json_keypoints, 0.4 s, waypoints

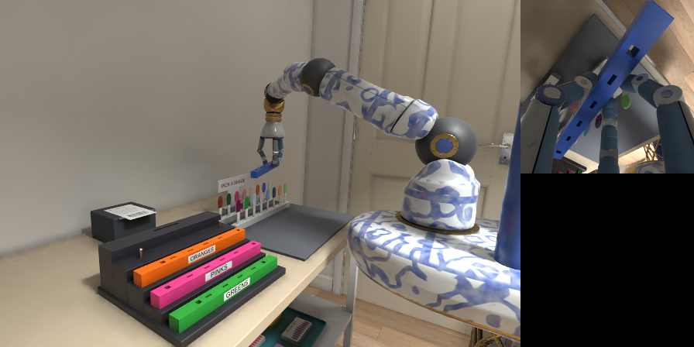R 620 -231 160, 2 0 -100, -97 -26 -2, 25, tips 0 -20 151, 17 14 149, -16 13 149. Base. Camera 28 758 325, 53 -83 -18, -84 -55 3
{"arm": {"points": [617.7, -231.6, 279.7, 641.6, -225.4, 160.1, 597.9, -237.0, 159.3], "thumb": [0.0, -19.5, 150.8], "index": [16.7, 13.6, 149.0], "middle": [-16.2, 12.9, 148.5]}, "base": [0.0, 0.0, 0.000]}

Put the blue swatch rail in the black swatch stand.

{"arm": {"points": [592.5, -128.6, 292.4, 605.2, -118.7, 172.6, 582.9, -138.8, 172.3], "thumb": [0.0, -4.1, 145.0], "index": [13.9, 4.0, 146.6], "middle": [-13.1, 3.2, 146.1]}, "base": [-0.1, 0.0, 0.000]}
